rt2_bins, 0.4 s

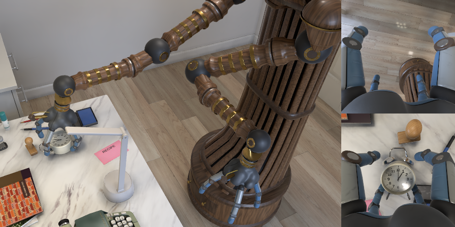R 975 -122 40, 25 1 -97, -67 -72 -18, 127, tips 0 -76 179, 71 0 179, 0 70 179, -70 0 179. L 456 406 18, 26 5 -96, 81 -56 19, 195, tips 0 110 179, 110 0 179, 0 -110 179, -110 0 179. Camera 1069 960 1183, -36 -63 -69, -89 46 6

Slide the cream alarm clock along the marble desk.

0 128 127 124 128 128 128 101 128 133 128 124 128 128 128 129 128 128 129 128 128 128 128 128 128 128 0 128 128 128 128 128 128 128 128 128 128 128 128
